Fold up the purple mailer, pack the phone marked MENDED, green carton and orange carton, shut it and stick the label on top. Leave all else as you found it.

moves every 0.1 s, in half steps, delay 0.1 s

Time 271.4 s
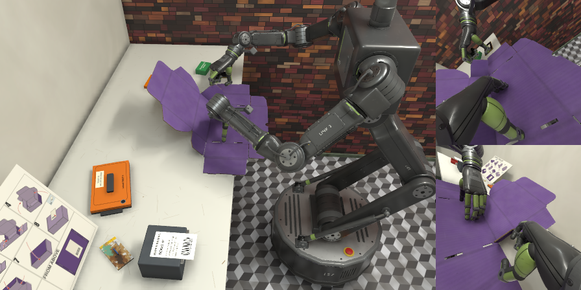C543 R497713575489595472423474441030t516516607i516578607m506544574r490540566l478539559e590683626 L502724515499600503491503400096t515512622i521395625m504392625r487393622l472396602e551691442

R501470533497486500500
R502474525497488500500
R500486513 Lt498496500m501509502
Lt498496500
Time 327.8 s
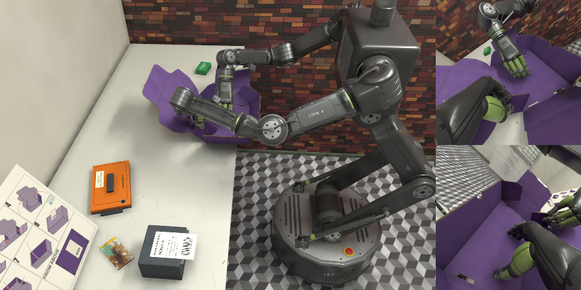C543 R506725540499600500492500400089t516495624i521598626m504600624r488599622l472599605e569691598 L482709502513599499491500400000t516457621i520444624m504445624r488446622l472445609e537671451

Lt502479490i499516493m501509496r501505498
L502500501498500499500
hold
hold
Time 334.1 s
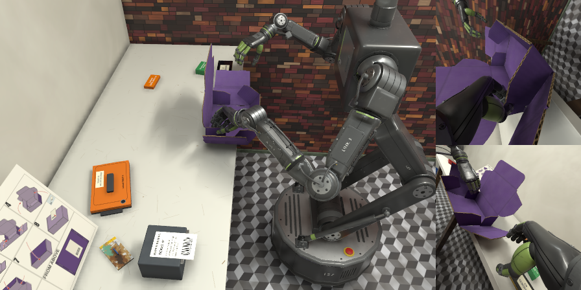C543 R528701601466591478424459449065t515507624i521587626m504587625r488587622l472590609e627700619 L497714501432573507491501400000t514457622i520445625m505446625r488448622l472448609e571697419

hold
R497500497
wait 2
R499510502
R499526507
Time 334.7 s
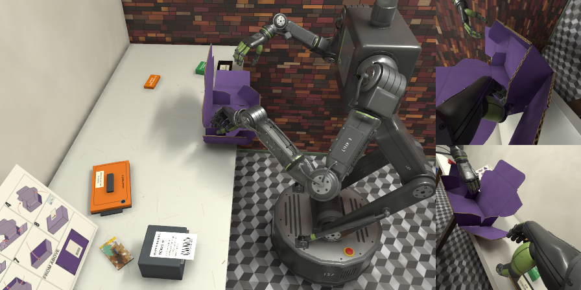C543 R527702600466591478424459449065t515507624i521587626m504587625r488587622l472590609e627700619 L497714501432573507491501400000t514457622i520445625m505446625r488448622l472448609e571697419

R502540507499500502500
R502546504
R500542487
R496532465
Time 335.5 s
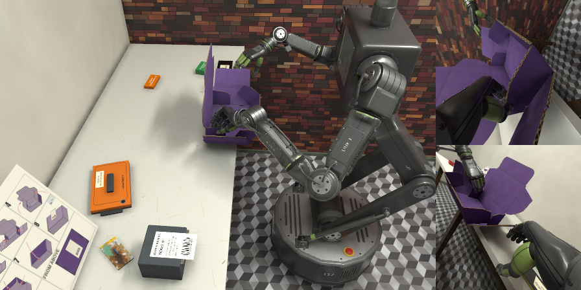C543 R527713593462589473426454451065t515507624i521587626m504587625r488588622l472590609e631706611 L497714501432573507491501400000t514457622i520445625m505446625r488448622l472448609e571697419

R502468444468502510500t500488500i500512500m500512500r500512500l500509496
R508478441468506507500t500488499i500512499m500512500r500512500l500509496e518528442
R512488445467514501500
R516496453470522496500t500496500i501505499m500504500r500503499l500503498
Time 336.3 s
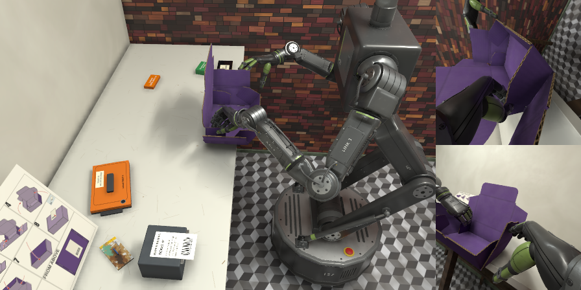C543 R532705570449568448423437492096t515491624i521604625m504603626r488603621l473599605e642714586 L497714501432573507491501400000t514457622i520445625m505446625r488448622l472448609e571697419

R497504461479532500500e538496443
R494502461480530502500t500502501i501497501m500498500r500496500l499500500e531496429 L495522496
R489500467489528509500t500505501i500493501m500496500e523494436
R481498473500526518500t500506501i500493501m500496500r500495500l499499501e516494459
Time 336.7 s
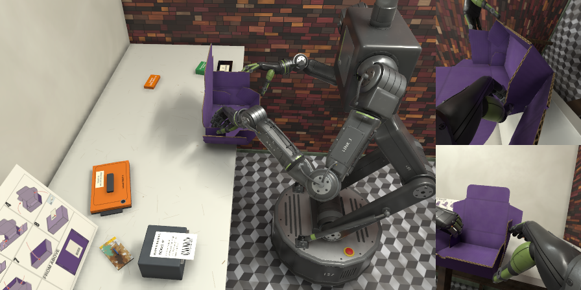C543 R531706561437560451425437520096t515491624i521604625m504603626r488602621l473598605e651714572 L497714501432573507491501400000t514457622i520445625m505446625r488448622l472448609e571697419

R477498478510520522500t500502500i500494500m500496500
R473498482520514520500t501505502i500498501m500499500r500497500
R474498484528510510500t501510502i501496501m500498500l500499500
R478498479533504499500t501505502i501500501m500501500e479506466
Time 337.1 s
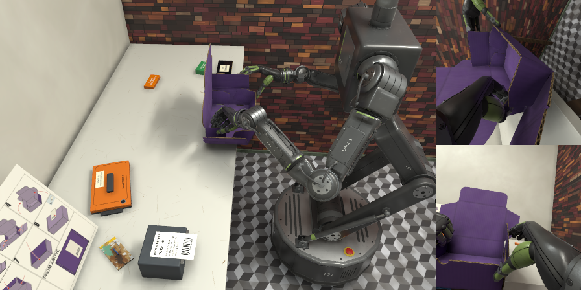C543 R527705557421551466439425527088t515494624i520597626m504598626r488597621l472597606e652713565 L497714501432573507491501400000t514457622i520445625m505446625r488448622l472448609e571697419

R484500479535494490500t501504501i501498500m500499500r500498500l500499501e476508491
R487504481534488484500t501501500e473512519
R489506485534486484500e472512539
R492506488533484486500e471512554
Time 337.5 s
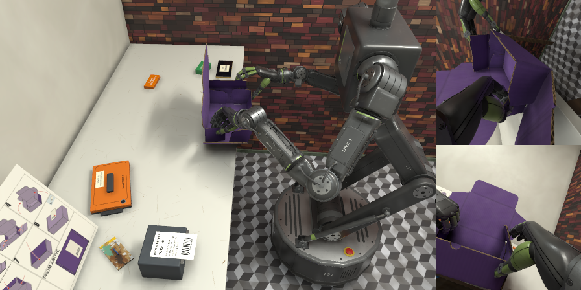C543 R524705554424562478436424506083t515499626i519596626m504598626r488595621l472596607e647715563 L497714501432573507491501400000t514457622i520444625m505446625r488449622l472448609e571697419

R495506488532486487500t500503500r499499501l500499500e472508558
R496506489527488489500i502499500m500499500e472506555
R495506493518492491500i502498500r500499500e481502539
Rr500499500l500500501e489500519
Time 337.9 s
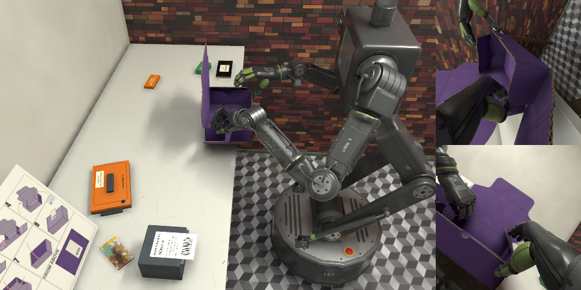C543 R524706552431571487430430484082t515500626i519596626m504597626r487594622l472594607e642716573 L497714501432573507491501400000t514457622i520445625m505446625r488448622l472448609e571697419

Rt500503500i501497501m500499500r500498500l500499501
hold
Rm500499500
hold
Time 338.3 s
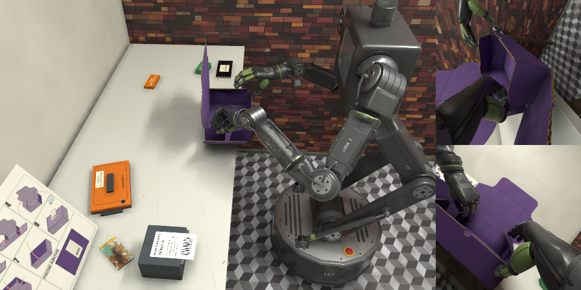C543 R524706552432573488430432481080t516500626i519595626m504596626r487592622l472594607e641716575 L497714501432573507491501400000t514457622i520445625m505446625r488448622l472448609e571697419

Rm500499500 L497516497498500493500
R497500497e498500509 L494502498497500487500
R494500498501498496500e486502522 L491494498497500485500
R486502501505492488500t500503500e461504543
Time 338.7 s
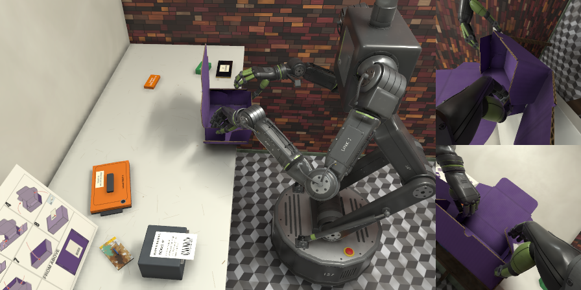C543 R524706551433573488430432481080t515501625i519595626m504595626r487592622l472593608e641716576 L497714501435576506491501400000t514457622i520444625m505446625r488448622l472448609e569696420

R482506503511488483500i501497500e443502552
R488508498520484483500r500499500l500499500
R495510493525482482500t500502500m500499500
R496508492527482483500t499502500i500497500m500498500r500498500l500499500
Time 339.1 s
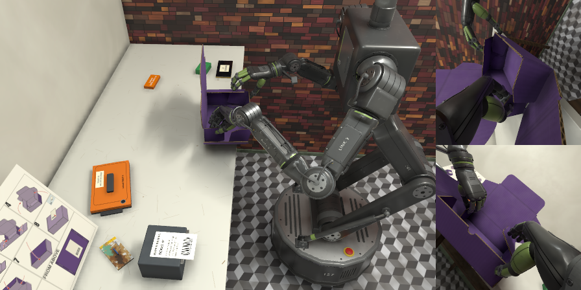C543 R521707551442581490425443467077t516503625i520594626m504595626r487592622l472592608e628716588 L496713500438578506491500400000t515457622i520444625m505446625r488449622l472448609e567695420

R495510491525482482500t499504500i500496500
R494512492521482478500t499504500i501496500m500498500r500498500l500499501
R494514495518484473500t500505500i501496500m500498500r500498500l500498501
R493514496514488470500t499506500i501495500m500497500r500498500
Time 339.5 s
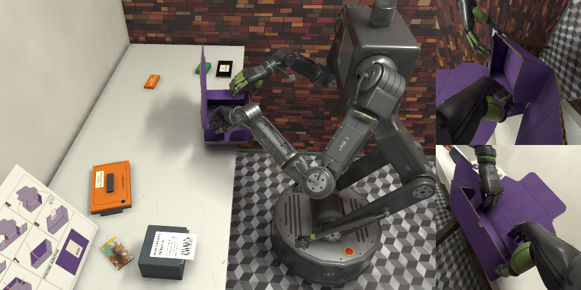C543 R520710550454589498424459450073t516505625i519592626m504593626r487590622l472592608e618715594 L496713500438578506491500400000t515457622i520444625m505446625r488449621l472448609e567695420

R493514499513494469500t499507500i501494501m500497500r500498500l501497501
R494512500512498471500t499508500i501494501m500496500r500497500
R494510500509500476500t499510499i501494500m500495500r500497500l500497500
Rt499510499m501495500
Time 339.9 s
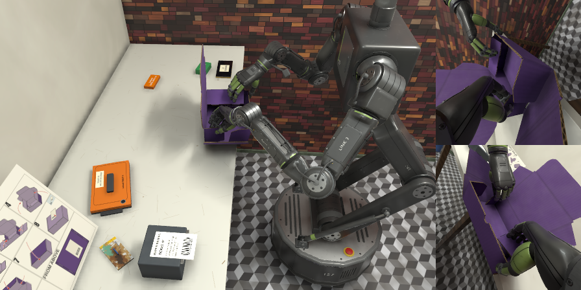C543 R520712550476597506420483443065t517508625i521585626m503591625r487587622l473589609e601711595 L496713500438578506491500400000t515457622i520444625m505446625r488449621l472448609e567695420

Rt499512499i500495499m501494500r500497500l500498500
Rt499516498i500494499m501491499r501494500l500496500
R500508500500500494500t499517498i500494499m500490499r501493500
Rt499517498i500495500m500490500r501492500l500495500 Lt502478489i500516493r500502499
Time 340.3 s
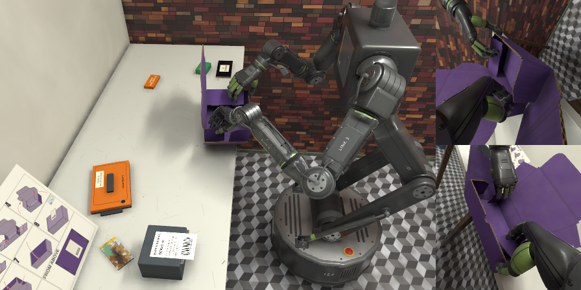C543 R520712550477597507419485443061t517510625i521580625m504590625r487587621l472586609e600711595 L496714500438578506491500400000t515457622i520444625m505446625r488449621l472448609e567695420

Rt499513499i500498500r500492500
Rt498508499i500502500m500494500
Rt498505499i500503500m501495500 L500506500
Rt498504499i500504500m501496500 L500512500
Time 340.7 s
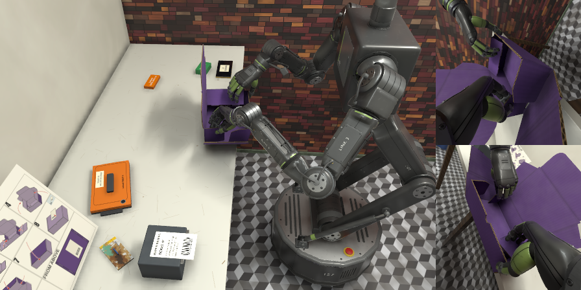C543 R520712550478597507420486442056t517510625i521577625m503586625r487585621l472581609e600711595 L496714500438578506491500400000t515457622i520444625m505447625r488449621l472448609e567695420

Rt498503500 L500516500
Rt498502500i500503500 L500518500
Rm500498500
Rt499502500
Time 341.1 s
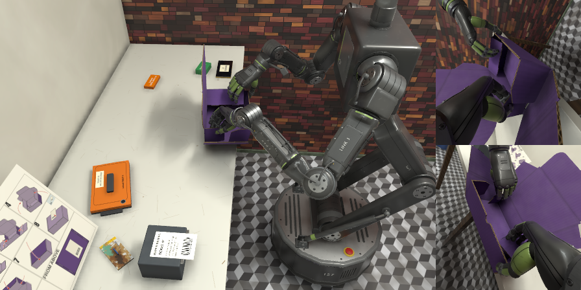C543 R520712550478597507420486442059t516509624i521580625m504585625r487584621l472581609e600711595 L496714500437577506491501400000t514457622i520444625m505447625r487449621l472448609e568696420

Rt499501500i500501500
Rm500499501
Ri500501500 L498518499
R496508505500498497500r501497501l500501500 L498520499
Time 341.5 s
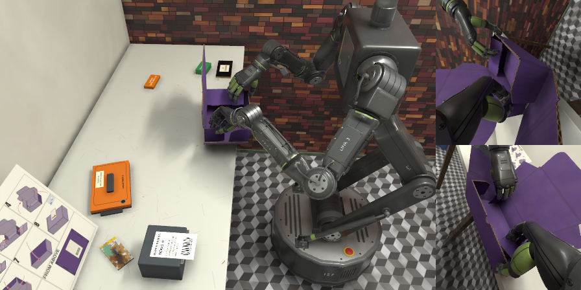C543 R520712550479597507420486442060t516508624i521582625m504585625r487583621l472581609e600711595 L496714500437577507491501400000t514457622i520444625m505447625r487449621l472448609e568696420

R493508505501494496500i500499500 L498524499
R492508504503494497500t499507500i500497500m500499500r501495500l500499500
R492510504503492497500t498513499i500493500m500498500 Lt504478489i500515493r501503499
R490510502501492496500t498522498i500490500m500496500 L498526499
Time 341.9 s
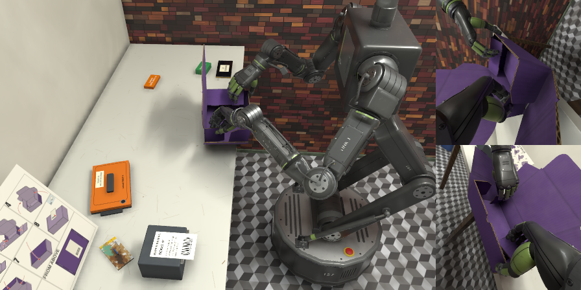C543 R520712550479597507423487438058t519509624i521580625m504584625r487581621l472580609e599710596 L496714500436577507491501400000t514457622i520444625m505447625r488449621l472448609e568696420

R490510502501492496500t498524497i500491499m500495499
Ri500493499m500493499r500495500l500498500 L500528500
R492508501t498518498i500497500r500493500l500496500
Rt498511499i500501500m500495500
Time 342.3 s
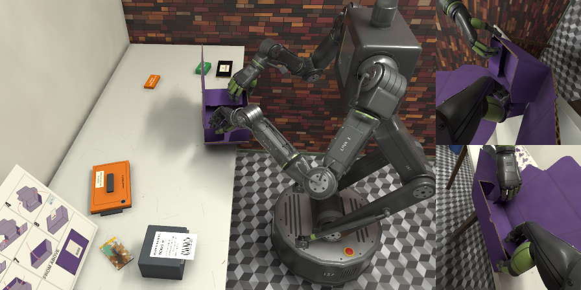C543 R519713550479598507425489435047t518514624i521570624m504582625r487581621l472578609e598710597 L496714501436577507491501400000t514457621i521444625m505447624r488450621l472448609e568696420

Rt497508499i500503500m500497500
Rt497506499i500504500
Rt497505500i500504501m500499501
R492506504501500496500t497505500i500504501
R487506515502496488500t497500501i500508502m500505501r500502501l500505500
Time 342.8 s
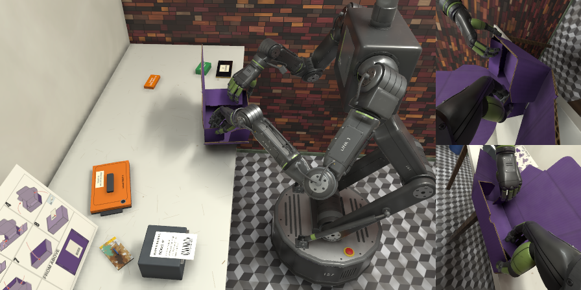C543 R519713550479598507425489434051t518512625i521575625m504580625r487579622l472576609e597709597 L496714501436577507491502400000t514457621i521444625m505447624r488450621l472448609e568696420

R481506529503490484500t497499500i500508500r500504500l500509500
R477508530506480490500t497489500i500516500m500512500r501510501l501515499
R474510525510474498500t498488499i500513499m500511499r500511500
R475510518512470505500t499488499m500511500r500513500
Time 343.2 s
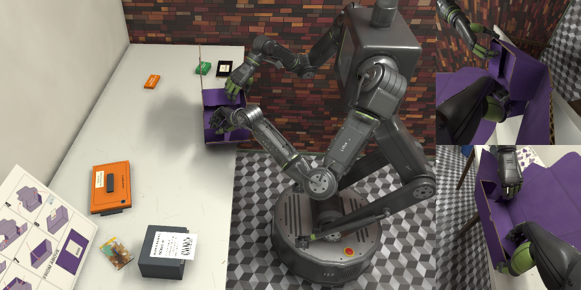C543 R517712553485599508431495427061t516509625i521584626m504586625r488584621l472586609e592706600 L496714500436577507491502400000t514457621i521444625m505447624r488449621l472448609e568696420

R474510512511468509500t498496499i500497499m500497500r499499500l500497501e488486511
R475508508511468512500t499500500i500496500m500495501r499496500
R475506508510468513500i500495500m500495500r500496500
R472506508506470518500i500496500m499495500r500496500
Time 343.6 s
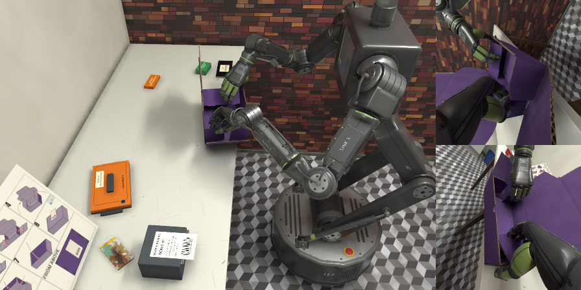C543 R511713556474596511454498411076t515499624i521589625m505592625r487589622l473588609e589702605 L496714501436577507491502400000t514457621i521443625m505447624r488450621l472448609e569696420

R469506506499472523500m499495500
R466506506496472523500t500501500i499499500m499500500
R466506506496472523500t500509500i499496500m500499500r500497500l500498500
R466506506495472525500
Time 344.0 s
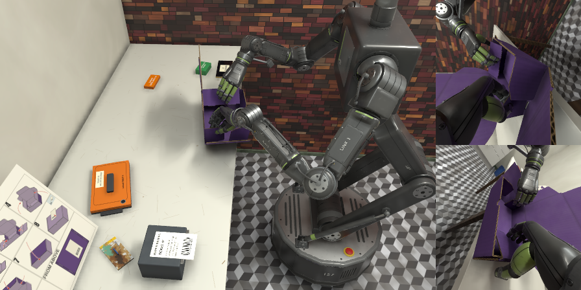C543 R506714557460592504473493404073t515500624i521588625m504588625r488586622l473588610e589701607 L496714501436577507491502400000t514457621i521443625m505447624r488450621l472448609e569696420

R468506504495472525500t500508500i500494500m500498500r500497500l500497500
R471506504498476522500t500506500i500493500m500496500r500495500l500496499
R475506505499482517500t500505500i500492500m500496500r500495500l500495500
R483504504499490510500t500499500i500499501m500499500r500503500l500503500
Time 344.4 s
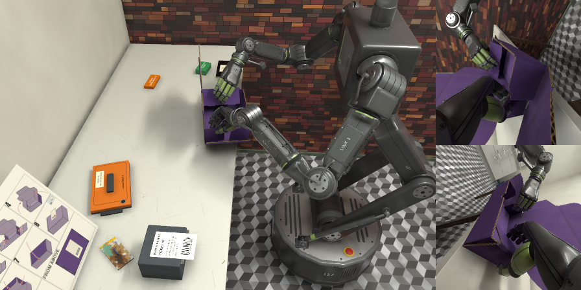C543 R499714556446584491496487401062t515509624i521586625m504587625r488583622l473584610e589700608 L496714501436577507491502400000t514457621i521443625m505447624r488450621l472448609e569696420

Rl500506500
hold
hold
R485502503502496504500
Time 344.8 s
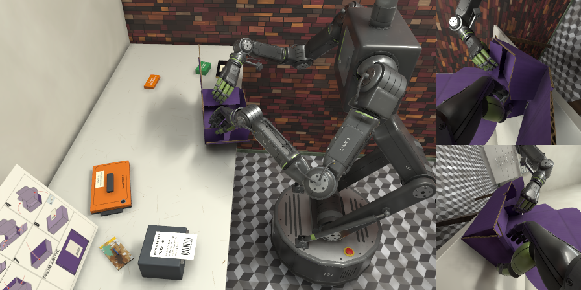C543 R498714557443581488502487401062t515509624i521587626m504585625r488585622l473587609e588700608 L496714501436577507491502400000t514457621i521443625m505447624r488450621l472448609e569696420

R473502504503490505500i500497500
R468504507505488507500i500496500
R469506508504488508500
R479506506i500494500
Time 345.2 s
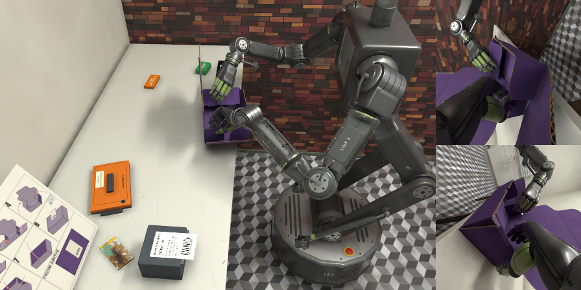C543 R494714557441579485509488401064t515508624i521589625m504586625r488586622l473588609e585698607 L496714501436577507491502400000t514457621i521443625m505447624r488450621l472448609e569696420

hold
Ri500492500
hold
R496504505503502503500t500501500i500496500r500496500l500496500
R500506503509504511500t500506500m500499500
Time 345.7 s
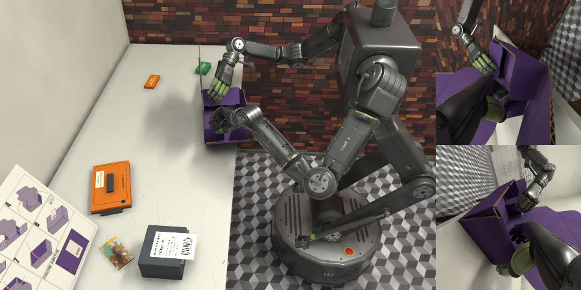C543 R492714557440578483512489401064t515508624i521588625m504586625r488586622l473588609e583697606 L496714501436577507491502400000t514457621i521443625m505447624r488450621l472448609e569696420

R506508502513506519500t501508500i500495500m500498500
R504514501511506517500
R500520503511510512500
R499522504513512506500t500501500i501495501
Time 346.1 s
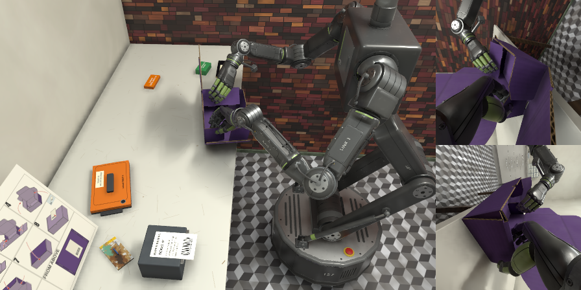C543 R492715557431572491510497401056t515515624i520589625m504584625r488582622l473584609e588700607 L496714501436577507491502400000t514457621i521443625m505447624r488450621l472448609e569696420

R499524504517514501500 L498524499
R498524506516514500500 L496512499496500489500
R496526507514510499500 L493500499497500485500
R493530512520498498500 L490496499500500484500
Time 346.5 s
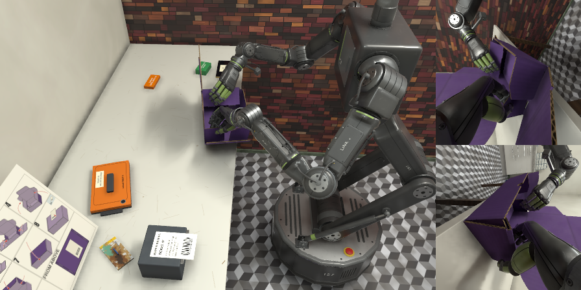C543 R493715558428570501503504400057t515516624i517591625m504584625r488582622l473584609e589701607 L496714500438578506491501400000t515457621i521444625m505447625r488449621l472448609e567695420

R489536517528488498500 L489496501500500487500
R490536518528492498500 L492498501
R493536515524500497500
R493536515519504495500t500503499i506488501m502496500r500497500l500497500
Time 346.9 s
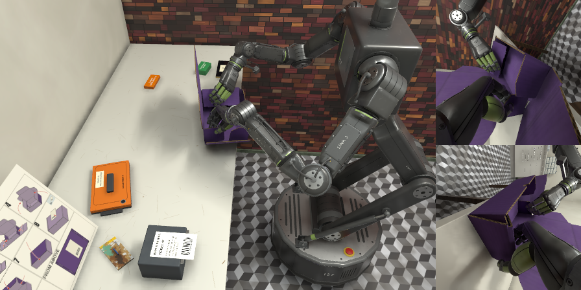C543 R492715558427568504509515402059t515516624i514594624m502585625r488582622l473584609e587698608 L495713500445583506491502400000t515457622i521444625m505446625r488449622l472448609e564693422

Rt500504499i506487501
R494538516t500505499i506486501m502495500
Rt500505500i506485502m502495501r500498500l500499500
Rt500506500i506484502m502494501l500499500
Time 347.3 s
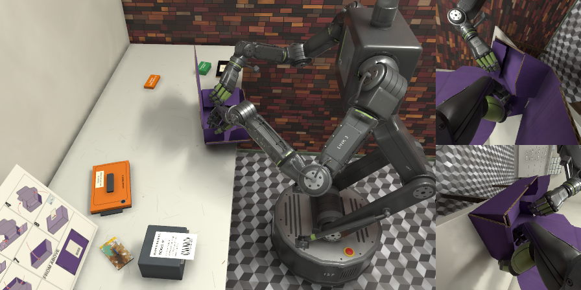C543 R492715557427568505509518402054t516519624i514593624m502584624r488579622l473581609e586698608 L495713500445583506491502400000t515457622i521444625m505446625r488449622l472448609e564693422

Rt500506499i506483501m502494500r500498500l500498500
Rt500507499i506483501m502493500r500498500
Rt500508499i506482501l500498500
Rt500509498m502492499
R493538520505504494500t501511498i506481501r500499500
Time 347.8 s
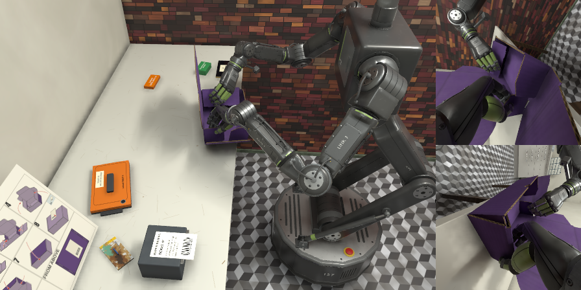C543 R492715557427568505509517402050t516523624i515592624m502583625r488577622l473578609e586698608 L495713500445583506491502400000t515457622i521444625m505446625r488449622l472448609e564693422

R493536520492504494500t501512497i506480500m502491499l500499500e512512495 Lt502478489i499515494r500504498
R494532523485504493500t501512497i506479500
R496528520482504493500t501508498i505481500m501492499
R496526517487504494500m501492499
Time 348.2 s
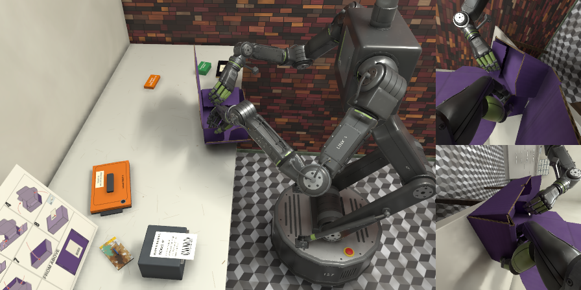C543 R492716558428569496509504400048t514524623i517591624m503583625r488576622l473578609e588700608 L495713500445583506491502400000t515457622i521444625m505446625r487449622l472448609e564693422

Ri504482500
hold
R498520512
hold
hold
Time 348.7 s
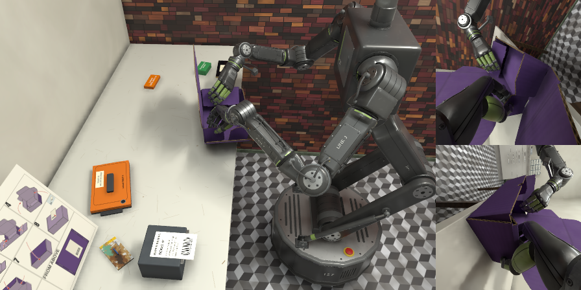C543 R492716558429570492509497400048t513524623i518591624m503583625r488576622l473577609e589701607 L495713500445583506491502400000t515457622i522444625m505446625r487449622l472448609e564693422

R500522513
R500524513
R500526513
R500528513
Lt501478490r501506497
R498530512
hold
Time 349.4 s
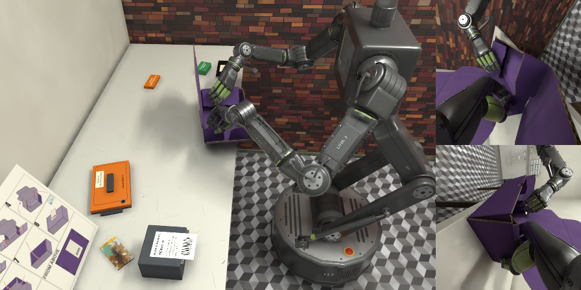C543 R492717558428569492509497400048t513524623i518590624m503583625r488576622l473577609e590701607 L495713500445583506491502400000t515457622i522444625m505446625r487449622l472448609e564693422

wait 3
R499516510
R501504508
R499504507
R501506508
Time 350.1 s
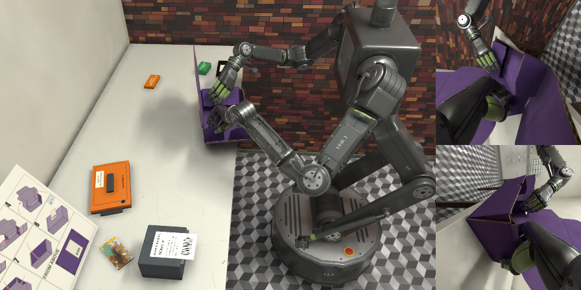C543 R492716558429570493508498400047t514524623i518590625m503582625r488576622l473577609e589700607 L495713500445583507491502400000t515457622i522444625m505446625r487449622l472448609e564693422

R502506507
hold
hold
R504500511502498488500t500505499i501492500m500498500 L498502499498500496500t500484492i499512495m500506497r501505498
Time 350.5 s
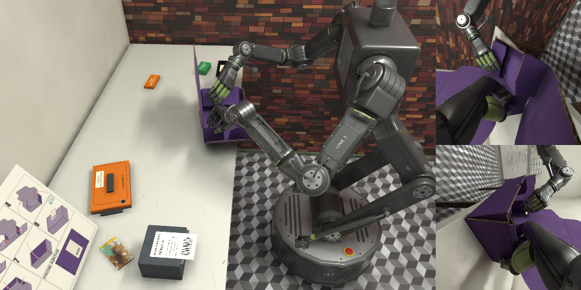C543 R492716558429570493508499400047t515523623i519589625m504580625r488576622l473577609e589700608 L495713500445583506491502400000t515457622i522444625m505446625r487449622l472448609e564693422

R506494515498494480500t500501500i500501500m500501500 Lt499488495i499509497m500505498
R505490512494490476500t500498500i500503500m500503500r500502500l500502500 L500506497498500506500t498491496i499507497m500504498r501504498
R505486507490488478500t499495500i500504500m500504500r500505500l500505500 L500508497499498517500t498493497i499505498
R503484500485488480500t500486501i501505500m500506500r500511500l500511500 L498512496502498523500t498495498i499504498
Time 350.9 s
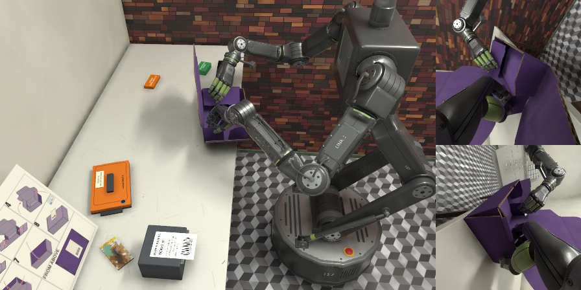C543 R493714560442580485514491401051t515522623i519593625m503583625r488578622l472579609e583696609 L495713501441581506491500400000t514458622i521444625m505446625r487448622l472448609e565694421

R501482496484488479500t500487501i502504500 L497514495504500527500t499496499i500503499m500503499r501504498
R502482494482488477500t500489501i503502501m501502500 L497512495502500528500t499496499m500502499r501503498
R502482494483488480500 L497512497501498530500t499496499i500501500
R501484496483490483500t500497500i502499501 L497510497501498527500m500501500r500503499
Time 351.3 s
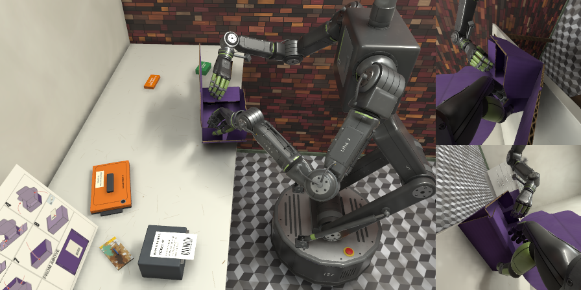C543 R494711559455585471520477405068t515509624i521597625m504588625r488587622l472589609e578693607 L494715500428569507490501400000t513460623i521445624m504446625r488447622l472448609e570696419

R501486498485492487500i501498501 L498508499502500523500t500496499r500502499
R503492500491496492500 Lt501495499
Ri500498500 Li500500501r501503499
Ri500491499
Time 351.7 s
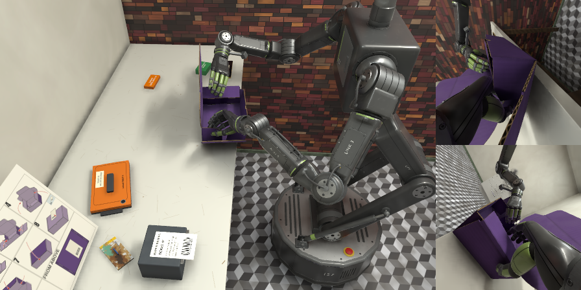C543 R494709558464585461522467408069t515507624i522596626m504587625r488587622l472589609e574691605 L493715500420559508490500400000t512460623i521445625m504446625r487447622l472448609e576699418

Rt500504500i499501500m500499500 Lt502496499i500501500
Rt500509500i499500500m500498500
hold
Rt500508500i500498500m500497500r500499500l500499500
R504498501t500506500i500497500m500497500r500498500l500498500
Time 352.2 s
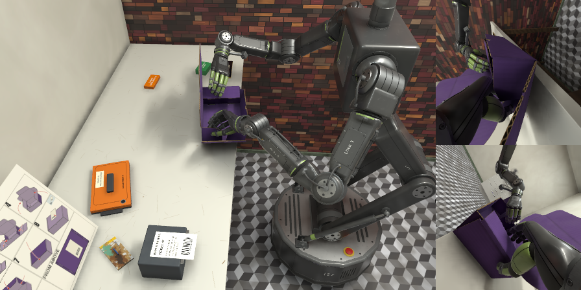C543 R494709558464585461522467408063t515512624i521594626m504585625r488587622l472589609e574691605 L493715500420559508490500400000t513460623i521444625m504445625r488447622l472448609e576699418

Rt500504500r500497500l500498500 Lt502496498
Rt500502500l500498500
R503498500m500499500r500498500l500498500 Lt503495498i500502499m500503499l500501500
Rt500501500i500499500
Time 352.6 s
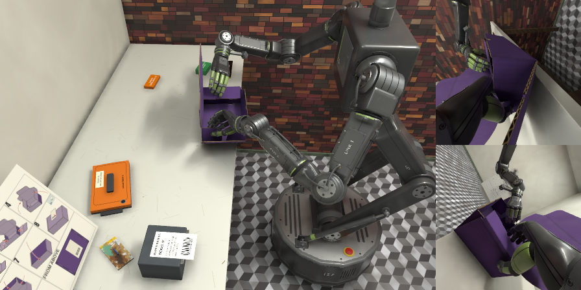C543 R495709559464585461522467408059t515514625i521593626m504583625r488584622l473586609e575691606 L493715500420559508491500400000t513460623i521444625m504446625r488447622l472448609e576699418

Rt500500499 L501502498
Ri501500500 L501508498i500501500
L501512498t503494499
Rr500499500 L503514497
